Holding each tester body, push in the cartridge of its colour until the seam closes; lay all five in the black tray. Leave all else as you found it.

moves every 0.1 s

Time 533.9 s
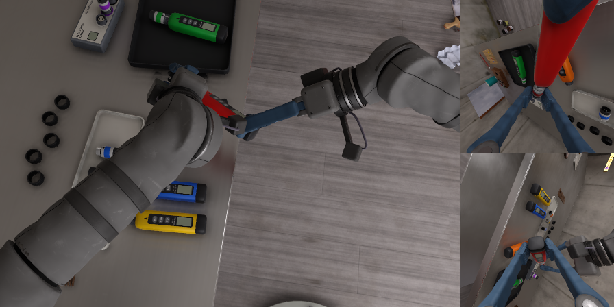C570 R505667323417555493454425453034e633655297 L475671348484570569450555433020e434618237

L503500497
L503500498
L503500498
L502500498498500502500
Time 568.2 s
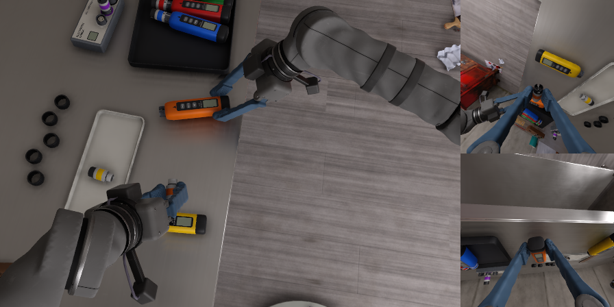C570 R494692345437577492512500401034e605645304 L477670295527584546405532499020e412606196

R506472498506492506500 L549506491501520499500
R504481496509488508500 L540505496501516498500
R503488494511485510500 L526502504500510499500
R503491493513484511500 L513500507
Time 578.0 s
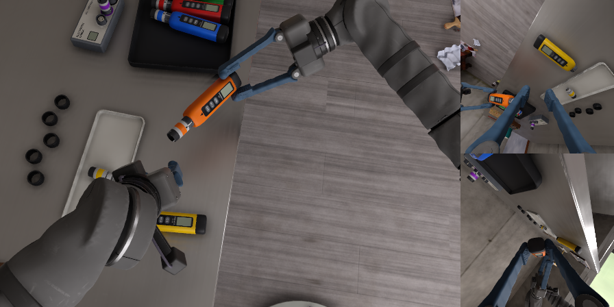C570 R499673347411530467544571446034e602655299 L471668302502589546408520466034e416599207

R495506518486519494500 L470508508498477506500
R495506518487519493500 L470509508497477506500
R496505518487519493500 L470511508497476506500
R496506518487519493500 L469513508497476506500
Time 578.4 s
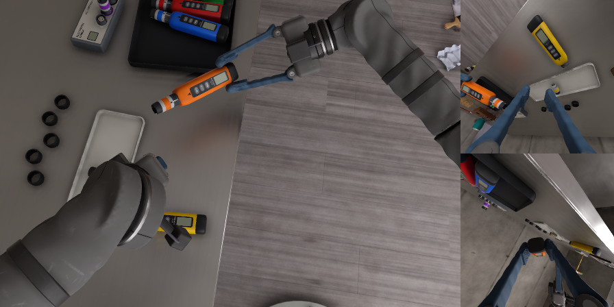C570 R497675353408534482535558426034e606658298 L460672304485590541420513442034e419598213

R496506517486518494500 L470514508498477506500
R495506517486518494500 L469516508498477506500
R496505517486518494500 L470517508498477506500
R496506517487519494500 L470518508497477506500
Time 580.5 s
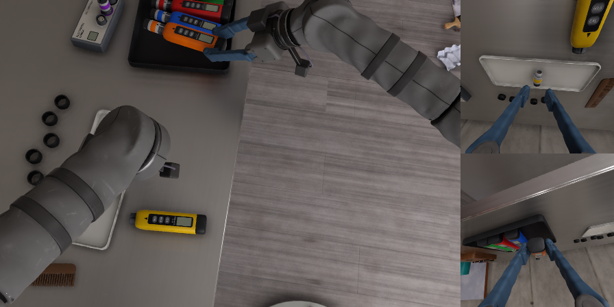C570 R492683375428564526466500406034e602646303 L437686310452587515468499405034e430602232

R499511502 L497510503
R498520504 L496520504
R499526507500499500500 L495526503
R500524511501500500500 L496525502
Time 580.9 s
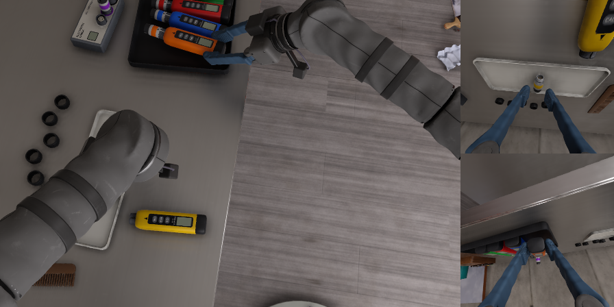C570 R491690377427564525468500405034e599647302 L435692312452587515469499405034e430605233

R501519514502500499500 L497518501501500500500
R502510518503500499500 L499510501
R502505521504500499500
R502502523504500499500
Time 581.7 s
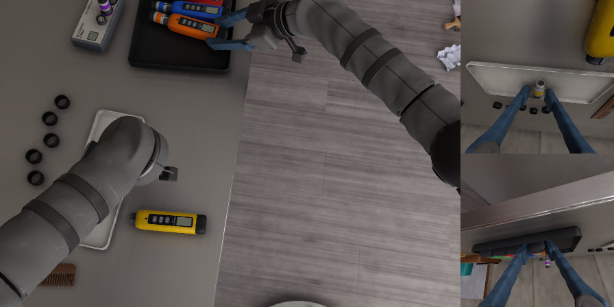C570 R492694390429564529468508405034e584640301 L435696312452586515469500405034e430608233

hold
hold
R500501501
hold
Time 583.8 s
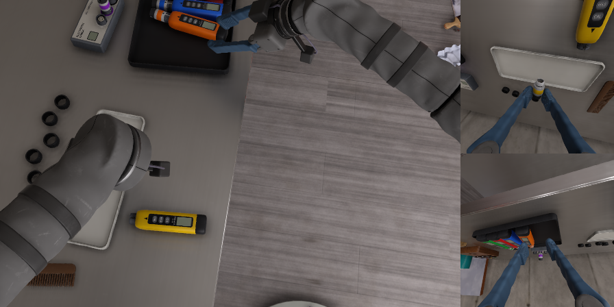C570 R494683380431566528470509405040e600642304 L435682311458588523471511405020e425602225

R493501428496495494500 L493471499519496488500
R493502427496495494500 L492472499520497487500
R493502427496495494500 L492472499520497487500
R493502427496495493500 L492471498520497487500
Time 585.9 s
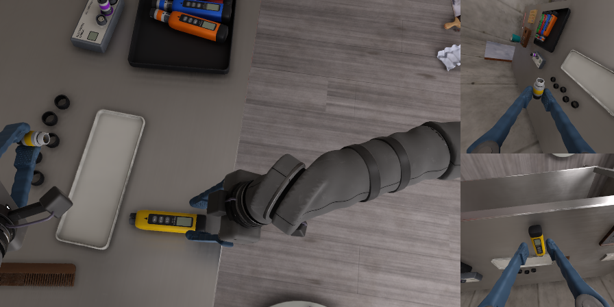C570 R485684287450587505491500400040e597643304 L425644309490552585514585449020e410612173

R499507500
R497515500
R496524500
R495529500499499500500
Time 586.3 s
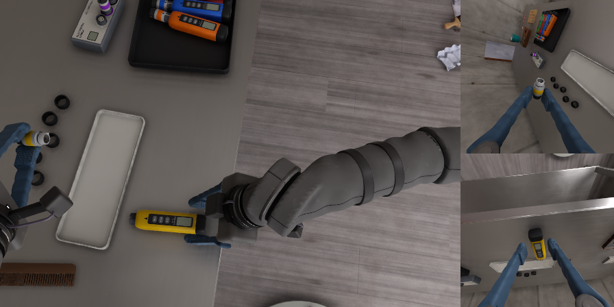C570 R484689286450587504491500400047e597645303 L425644309490552585514585449020e410612173

R496527500
R497519500
R499510500
hold
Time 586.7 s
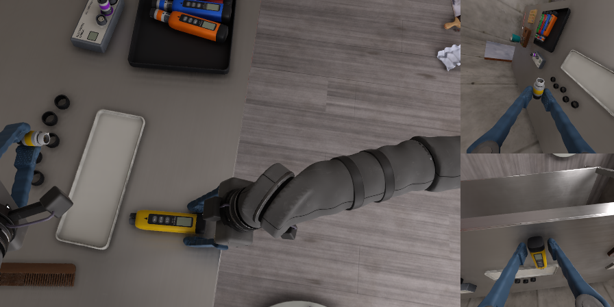C570 R483696287450587503492499400047e597650301 L425644309490552585514585449020e410612173

R500501500
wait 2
R500500500500500500460
R500500500500500500460
R500500500500500500460
hold
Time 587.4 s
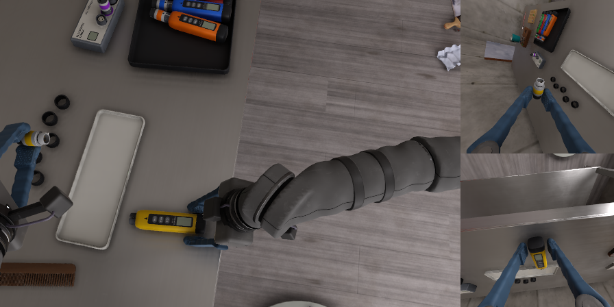C570 R483696287450587504492499400036e597650301 L425644309490552585514585449020e410612173

R500500500500500500464
hold
R501498500 L501499502501500499500
R501493500 L503496507503501499500
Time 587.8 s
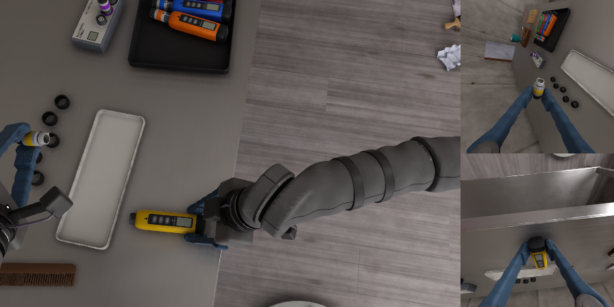C570 R483696287450587504492499400034e597650301 L425644309490552585514585449020e410612173

R502485500 L507491515507503497500
R503473500500501500500 L512484526512506496500
R504464502498501500500 L516478535516508494500
R503460505493503500500 L519474541518510493500
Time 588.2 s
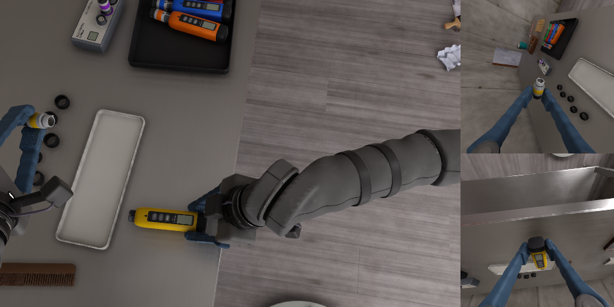C570 R484689287450587504491499400034e597645303 L429640316497543590515590458020e410613176

R501460508487504501500 L520473541518510493500
R498462511482506501500 L520476533516508494500
R496462513479506502500 L520480523513506495500
R495462514478507502500 L516487510
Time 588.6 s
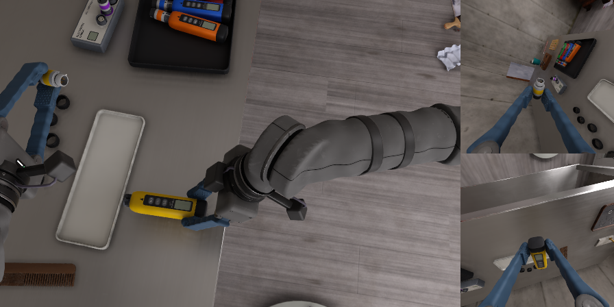C570 R484675290449586491485482403034e598638306 L435631328509525596518595474020e410617184

R495462514478507502500 L512493503
R494461514478507502500
R494462515478507502500 L503499499
R494462515477508502500
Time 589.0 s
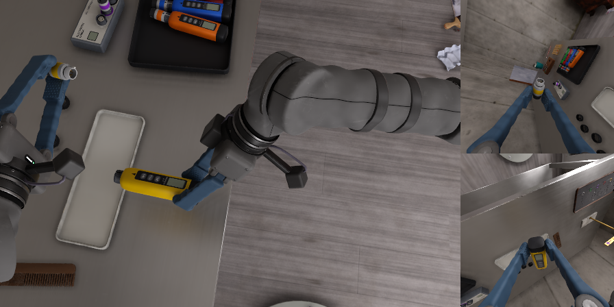C570 R482664294447581476479460411034e597633307 L438630329510522597519595477020e411618185

R495462515478508503500
R495462514478508503500
R495461515478508503500 L500500500
R494461515478507502500
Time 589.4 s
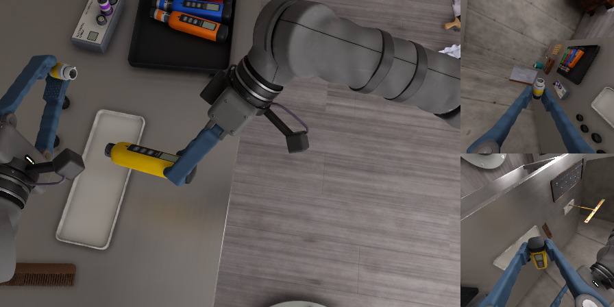C570 R481651299442571461473438427034e596629308 L438629329510522597519595476020e411618185

R494461515478507502500
R494462515478507502500
R495461515478508502500
R495462515477508502500
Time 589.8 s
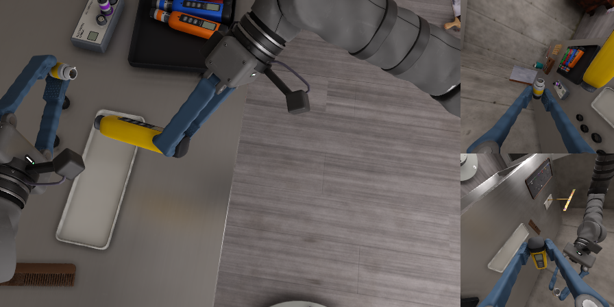C570 R479637305436556448469419451034e593626308 L438629329510522597519595476020e411618185

R494461515478508502500e490496498
R494461516478507502500e486501496
R495464515480507502500e484505495
R496471512483506502500e487506495
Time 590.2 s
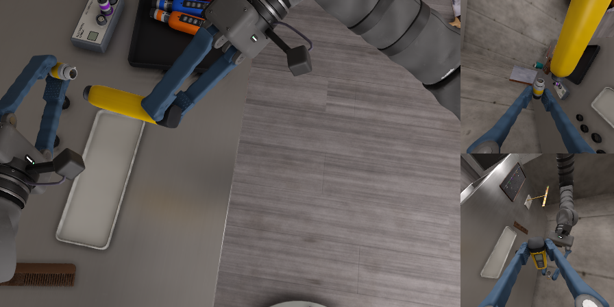C570 R477623310430541441467409476034e589625307 L438629329510522597519595476020e411618185

R497480508488504501500e491505497
R498489504493502501500
hold
hold
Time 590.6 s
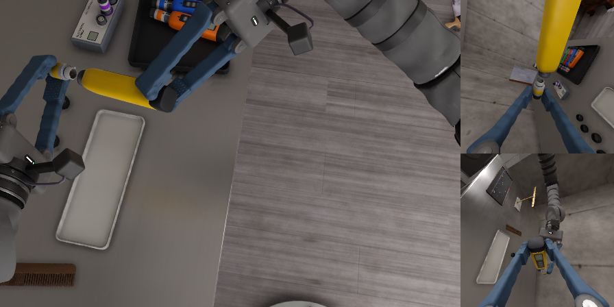C570 R476618312428533439467406487034e586626306 L438629329510522597519595476020e411618185

hold
R500500500 L502501499500501500500
L505501498500501499500
L508501497
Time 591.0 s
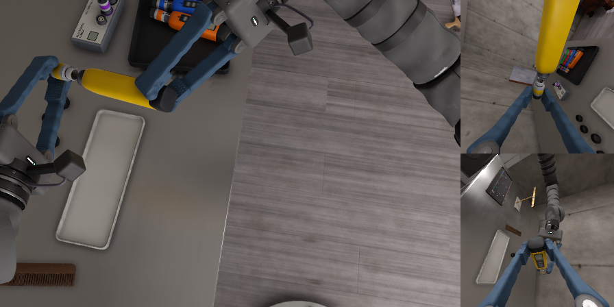C570 R476618312428533439467406487034e586626306 L439630329511522597519595476020e411618185

L508501497500501499500
L507500497
L506500498
L505499498
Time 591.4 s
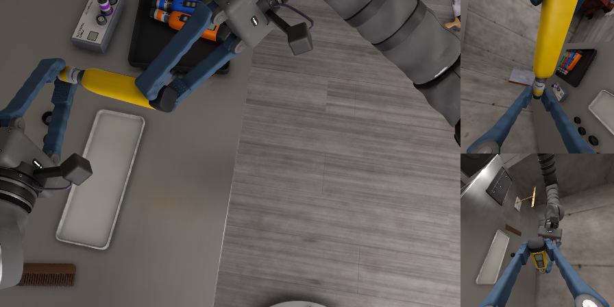C570 R476618312428533439467406487034e586626306 L442630328512522597520595476020e411619184

hold
L502499499498501501500
L502500499496501501500
L502500500501500500500
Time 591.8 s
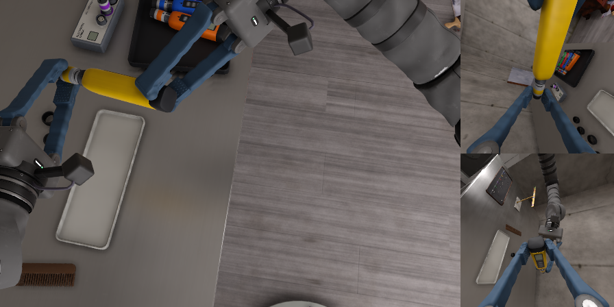C570 R476618312428533439467406487034e586626306 L442629327513523596519595475020e411618184

L501500500506498497500e501511497
L502500499505499498500
L502499499501500500500
L503498499498501501500
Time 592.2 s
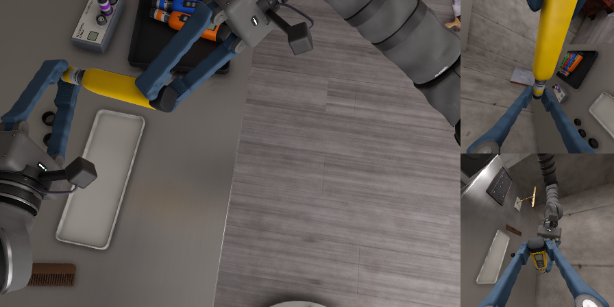C570 R476618312428533439467406487034e586626306 L443629327512520597521595478020e411619184

hold
L501500499
hold
hold
L504499499
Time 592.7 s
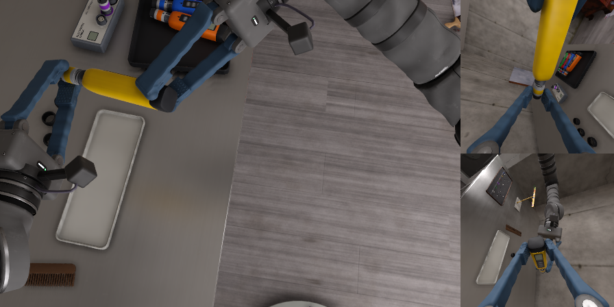C570 R476618312428533439467406487034e586626306 L443629327512521597521595477020e411618184

R499501501500501500500 L507497499500501501500
L510496499501502501500
R498502502 L512495499
R497503502500501500500 L514495498502503500500
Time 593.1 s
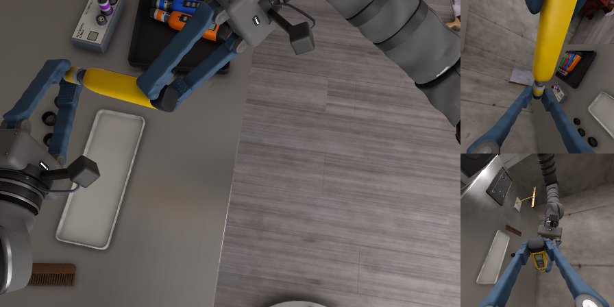C570 R477618312428533439467406488034e587626306 L444629327512521597520595477020e411618184

R496504502 L514494498
L514494498502504500500
L512494498
hold
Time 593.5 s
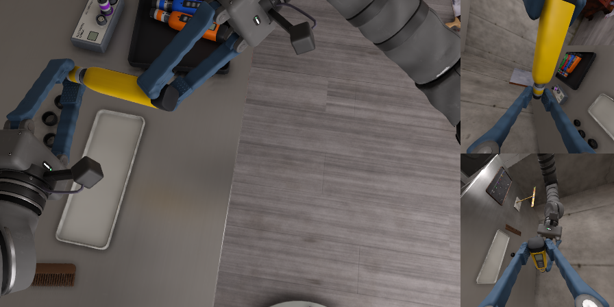C570 R477618312428533439468406487034e587626306 L445628327513521597520595477020e411618184

L511495498
R496503501 L507497498501502500500
R496502500 L503499498500501500500
R497501499500500500500 L499501498499500500500
R498500499 L495503499499499499500
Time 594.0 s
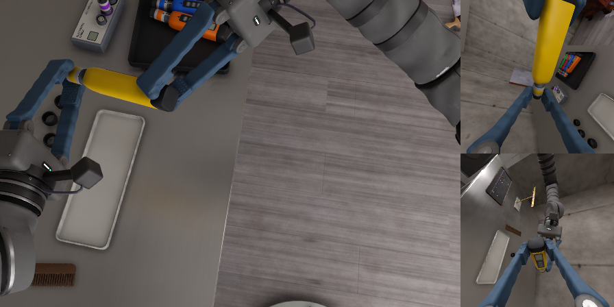C570 R476618312428533439468406488034e587626306 L445628327512521597520595477020e411618184

hold
L496502500
L497501500499499500500
L497501500
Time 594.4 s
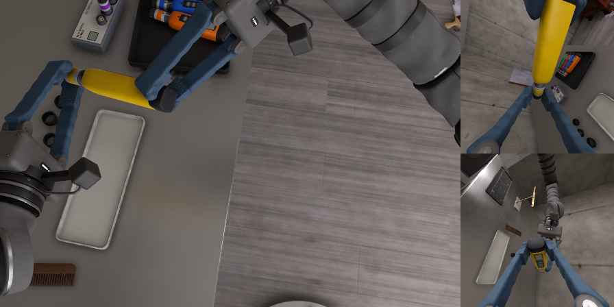C570 R476618312428533439467406488034e586626306 L444629327512521597520595477020e411618184

hold
hold
L497501500500499500514
hold
hold
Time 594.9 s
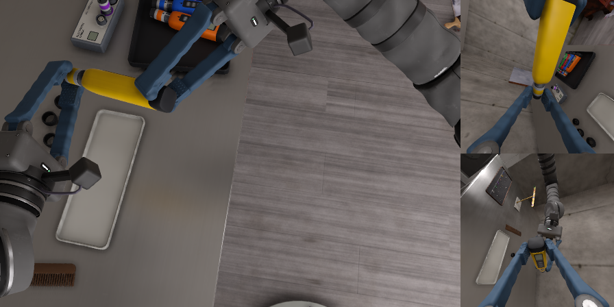C570 R476618312428533439467406488034e586626306 L444629327512521597521595477021e411618184

hold
hold
hold
R502499499 L497500499
R505499498 L493500495
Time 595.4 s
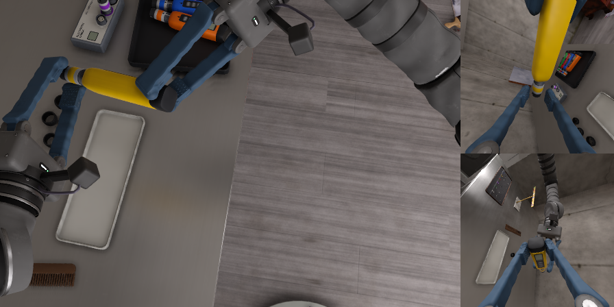C570 R476618312428533439468406487034e587626306 L444629327512522597521595476034e411618184

R509502500503499500500 L488502488498500501500
R511508506507498499500 L485505478495500501500
R512517515512496498500 L488509469489500501500
R510526523518495498500 L495514460483500502500
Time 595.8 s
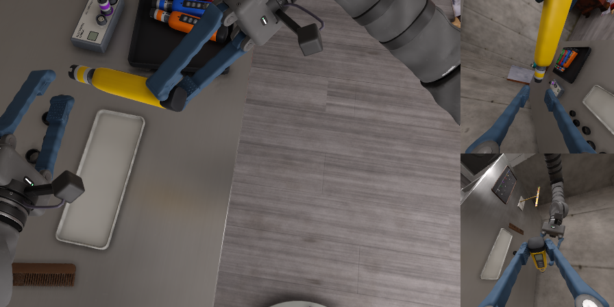C570 R480620314429537440467407481034e589626306 L439630321511526596520594472034e410615177

R508533529521494497500 L503517454479500502500
R507536532523494497500 L508519451477500503500
R506536534523494496500 L509520450476501503500
R506536534524495496500 L509520450475501503500
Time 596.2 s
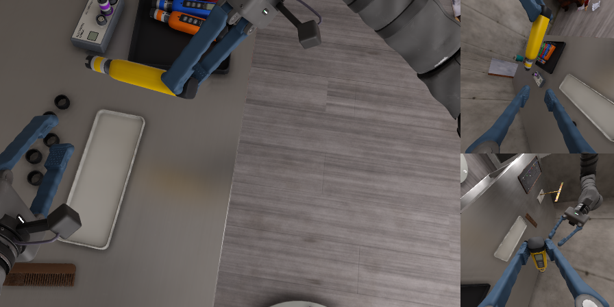C570 R482630322434551445467415460034e585621306 L440635307510546588518586453034e410610168

R506536535524495496500 L509520449475501503500
R507536535524495497500 L509519449475500502500
R507536535524494497500 L509519449475500502500
R507536535524494497500 L508518450475500503500e501491497
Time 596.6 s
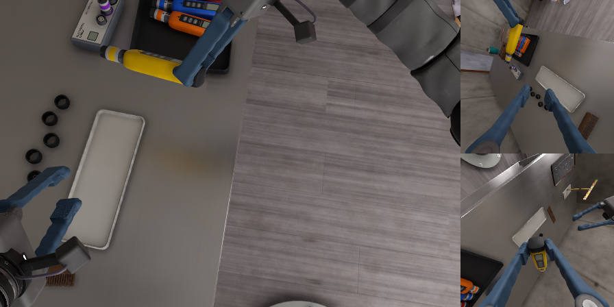C570 R484642334439567457467430436034e581619305 L443642290508569572515571431034e411608164

R506536535524494497500 L507516456478500503500
R506535535524495497500 L505512465482500502500
R506536535524495497500 L503509477488500501500
R506535535523495497500
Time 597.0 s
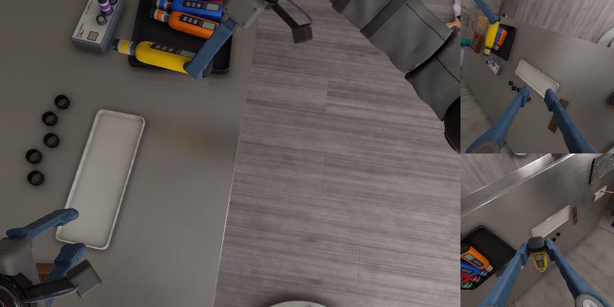C570 R486656347445580476471455416034e579619304 L445647275506584553513552416034e411606163

R506535535523494497500 L501502496
R506535536523494497500
R506535536524494497500
R506535536524495497500
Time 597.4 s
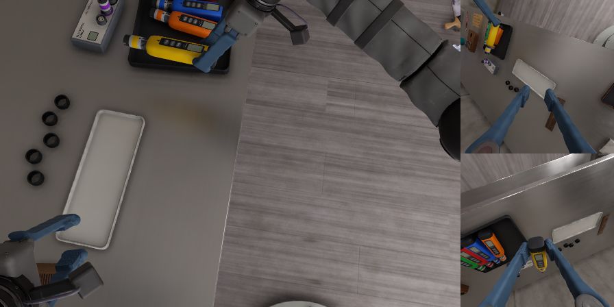C570 R489668359450586494477479405034e579623303 L446648274506586551513550414034e411606164

R506535535524495497500
R505534535524495498500
R504530531521495498500
R503524525517496499500
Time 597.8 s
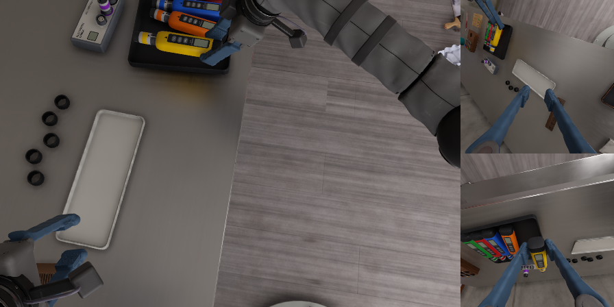C570 R491680371453587514483506402034e581629303 L446648274506586551513550414034e411606164

R502515517511497499500
R502508509506499500500
hold
hold
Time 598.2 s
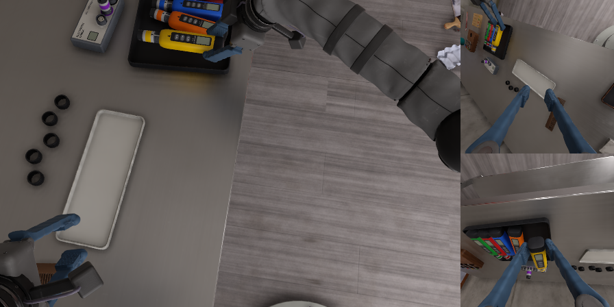C570 R491684375453586521485516402034e582631303 L446648274506586551513550414034e411606164

hold
hold
R499503500
R499508500
R499515502
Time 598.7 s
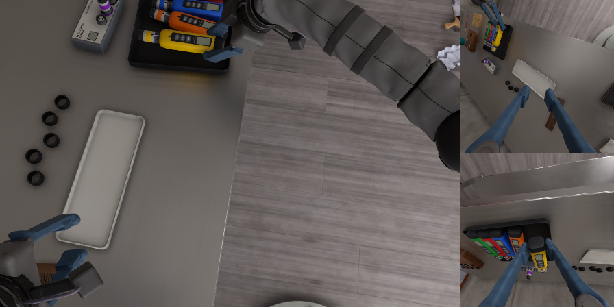C570 R491685375453586521485516402034e582631303 L446648274506586551513550414034e411606164

R500521504
R500523506
R501523507500500500500
R501516508
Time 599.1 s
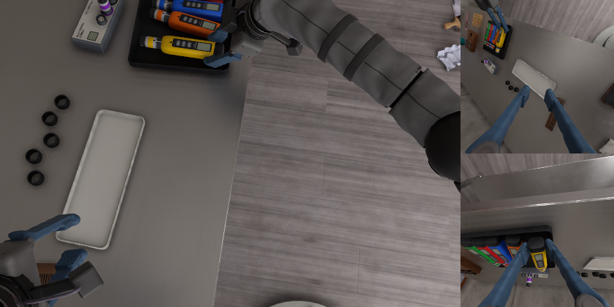C570 R491692376453586521485515402034e578633301 L446648274506586551513550414034e411606164

R501510507
hold
hold
hold
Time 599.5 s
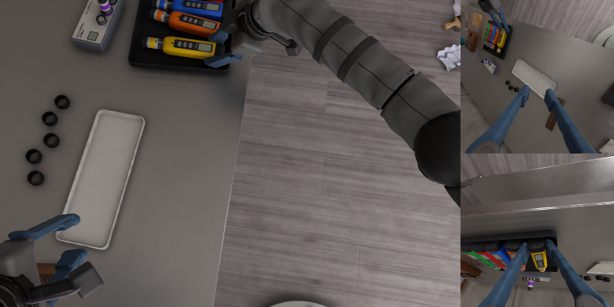C570 R491695378453586521485516402034e574631299 L446648274506586551513550414034e411606164

R500500501
hold
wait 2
R500500500500500500510
R500500500500500500506
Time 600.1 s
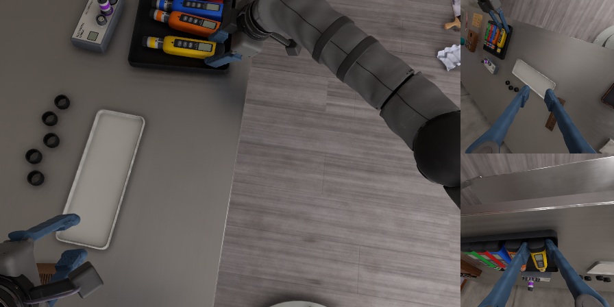C570 R491695378453586521485516402034e574631299 L446648274506586551513550414034e411606164

hold
hold
hold
hold
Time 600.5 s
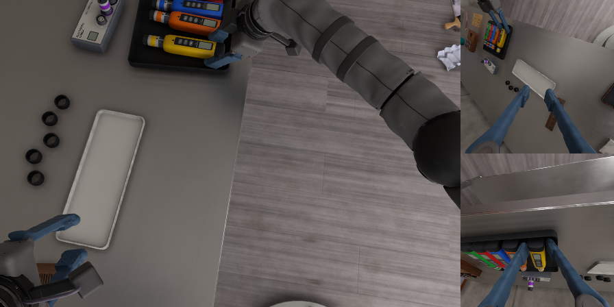C570 R491694378453586521485516402040e574631299 L446648274506586551513550414034e411606164

R500497500
R501492499
R503482499
R505471498e521494511
